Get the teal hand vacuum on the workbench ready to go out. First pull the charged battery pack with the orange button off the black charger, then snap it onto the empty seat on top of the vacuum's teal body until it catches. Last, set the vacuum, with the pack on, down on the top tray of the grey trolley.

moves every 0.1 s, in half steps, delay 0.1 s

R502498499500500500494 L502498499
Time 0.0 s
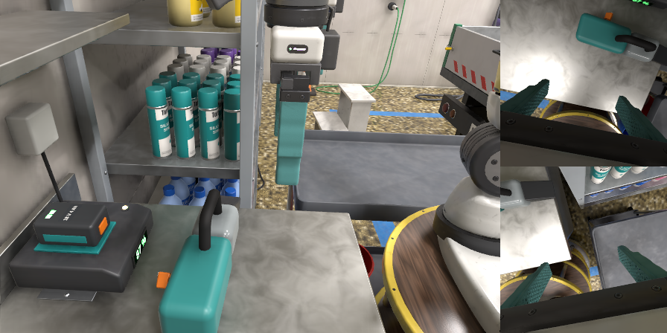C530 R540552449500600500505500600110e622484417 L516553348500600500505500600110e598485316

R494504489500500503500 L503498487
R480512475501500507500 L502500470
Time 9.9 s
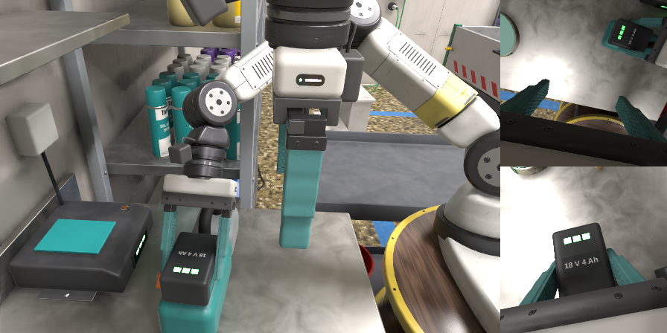C530 R483609350493581442401500512072e553528443 L515553323500600500505500600110e602485311

R503532503
R503520503
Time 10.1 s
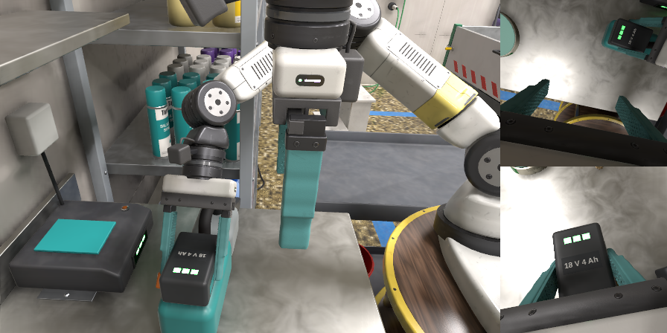C530 R483609350493581442401500512072e553528443 L515553323500600500505500600110e602485311

R503510503
R503500500
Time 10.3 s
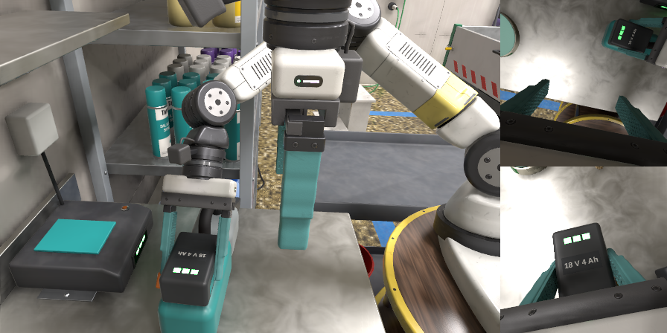C530 R483609350493581442401500512072e554528443 L514553323500600500505500600110e602485311

R503494500
R503490500
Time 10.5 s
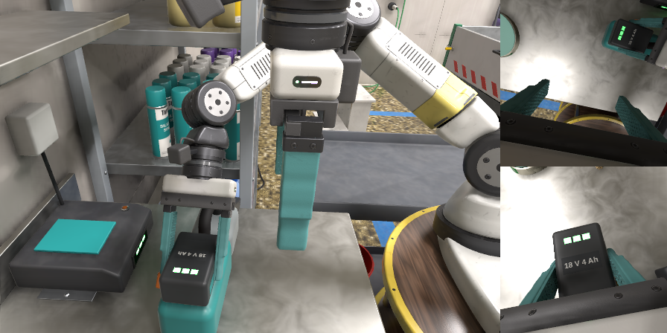C530 R483609350493581442401500512072e554528443 L514553323500600500505500600110e602485311

R503488500
hold
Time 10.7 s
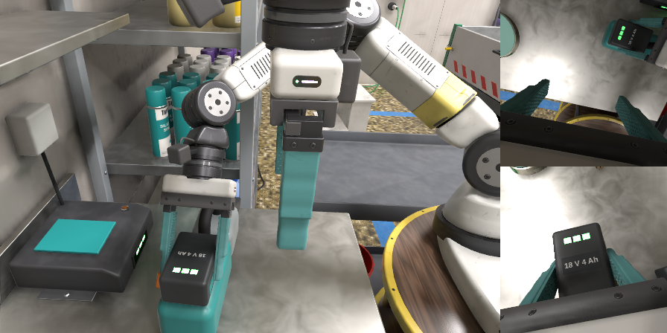C530 R483609350493581442401500512072e554528443 L514553323500600500505500600110e602485310

hold
hold
